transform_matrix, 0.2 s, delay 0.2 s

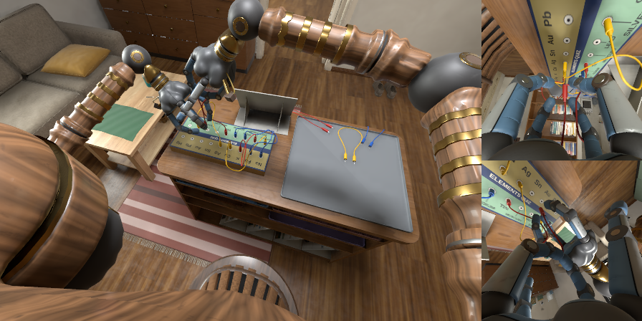R 589 335 292, 0 57 -82, -1 82 57, 0, tips 0 -9 165, 123 0 175, -1 6 166, -116 0 177. L 572 335 161, -4 -67 -74, 67 53 -51, 46, tips 0 33 179, 33 0 179, 0 -33 179, -32 0 179. Base. Camera 104 26 723, 53 17 -83, 31 -95 0
right matrix: -1.000 -0.006 -0.002 0.589 -0.006 0.818 0.575 0.335 -0.002 0.575 -0.818 0.292; gripper: 0.000; thumb: 0.000 -0.009 0.165; index: 0.123 0.000 0.175; middle: -0.001 0.006 0.166; ring: -0.116 0.000 0.177
left matrix: -0.740 0.671 -0.037 0.572 0.519 0.535 -0.667 0.335 -0.428 -0.513 -0.744 0.161; gripper: 0.046; thumb: 0.000 0.033 0.179; index: 0.033 0.000 0.179; middle: 0.000 -0.033 0.179; ring: -0.032 0.000 0.179
base: 0.000 0.000 0.000

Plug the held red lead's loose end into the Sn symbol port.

right matrix: -1.000 0.016 -0.004 0.589 0.011 0.819 0.574 0.335 0.013 0.574 -0.819 0.292; thumb: 0.000 0.000 0.158; index: 0.130 0.000 0.170; middle: 0.000 -0.006 0.157
left matrix: -0.740 0.672 -0.037 0.572 0.519 0.535 -0.667 0.340 -0.429 -0.513 -0.744 0.161; gripper: 0.050; thumb: 0.000 0.035 0.179; index: 0.035 0.000 0.179; middle: 0.000 -0.035 0.179; ring: -0.035 0.000 0.179
